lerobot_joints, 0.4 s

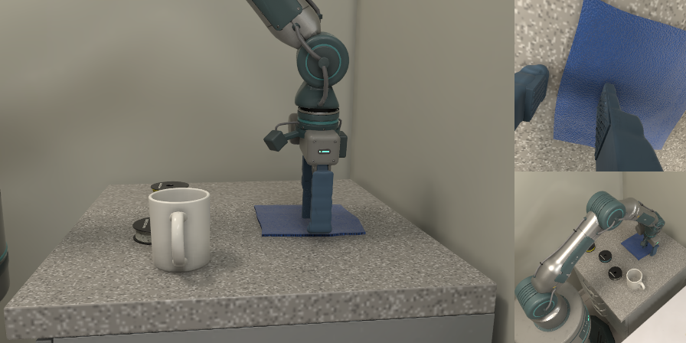R joints -45 56 82 13 41 -7, 453 484 899, -10 11 -99, -67 73 15, 53. Torso joints 285. Camera 854 -163 1122, -61 77 -20, 78 62 0
{"j1.pos": -45.5, "j2.pos": 56.4, "j3.pos": 82.5, "j4.pos": 13.5, "j5.pos": 41.3, "j6.pos": -7.2, "grip.pos": 59, "t1.pos": 285.3}

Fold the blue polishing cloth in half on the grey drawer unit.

{"j1.pos": -45.4, "j2.pos": 56.4, "j3.pos": 83.6, "j4.pos": 13.8, "j5.pos": 40.1, "j6.pos": -7.7, "grip.pos": 59, "t1.pos": 285.3}
